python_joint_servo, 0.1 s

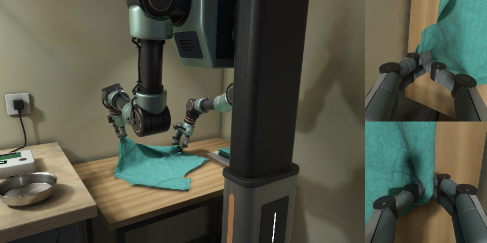R joints 21 -3 56 15 -62 -11, 573 -146 35, 25 27 -93, 95 8 29, 0, tips 0 -7 146, 12 5 147, -12 6 148. L joints 4 -3 97 14 -73 -2, 546 155 157, 46 -28 -84, -88 -6 -46, 0, tips 0 4 146, 12 1 146, -12 -7 147. Torso joints 854. Base. Camera -619 576 520, 82 -52 -24, -53 -85 1
right.servo_j([0.360, -0.053, 0.984, 0.254, -1.086, -0.200])
right.gripper.move(0.000)
right.move_thumb(0.000, -0.007, 0.146)
right.move_index(0.012, 0.005, 0.147)
right.move_middle(-0.012, 0.006, 0.148)
left.servo_j([0.064, -0.053, 1.695, 0.248, -1.271, -0.040])
left.gripper.move(0.000)
left.move_thumb(0.000, 0.004, 0.146)
left.move_index(0.012, 0.001, 0.146)
left.move_middle(-0.012, -0.007, 0.147)
torso.move(0.854)
base.move(0.000, 0.000, 0.000)

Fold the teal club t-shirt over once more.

right.servo_j([0.400, -0.056, 0.922, 0.246, -1.085, -0.241])
right.move_thumb(0.000, 0.024, 0.126)
right.move_index(0.012, -0.018, 0.134)
right.move_middle(-0.012, -0.021, 0.133)
left.servo_j([0.016, -0.047, 1.737, 0.295, -1.276, -0.020])
left.move_thumb(0.000, -0.010, 0.138)
left.move_index(0.012, 0.009, 0.141)
left.move_middle(-0.012, 0.007, 0.142)
